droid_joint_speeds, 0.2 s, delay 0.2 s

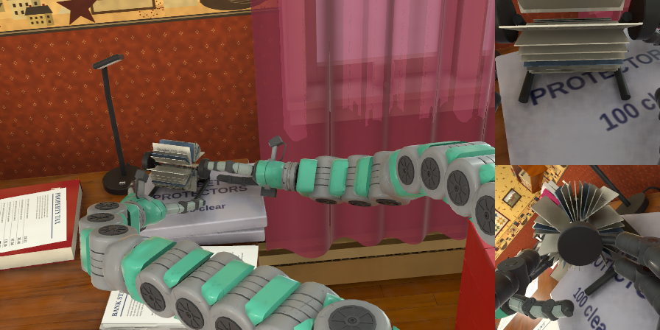R joints -31 26 22 12 108 19 -3, 967 37 899, 74 67 -3, 47 -55 -69, 62, tips 0 -40 145, 12 39 147, -12 39 147. L joints -13 31 17 2 73 23 -7, 994 151 862, 61 -71 -35, -77 -64 -6, 126, tips 0 75 145, 12 -74 147, -12 -74 147. Camera -168 539 1722, 75 -38 -55, -49 -87 -7

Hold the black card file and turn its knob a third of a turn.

[0.02, 0.03, -0.05, -0.02, 0.18, 0.00, 0.20, 0.51, 0.000, 0.000, 0.000, 0.000, 0.000, 0.000, 0.000, 0.000, 0.000, 0.08, 0.02, -0.09, -0.02, -0.03, -0.03, 0.11, 0.06, 0.000, -0.040, 0.000, 0.000, 0.045, 0.000, 0.000, 0.045, 0.000]
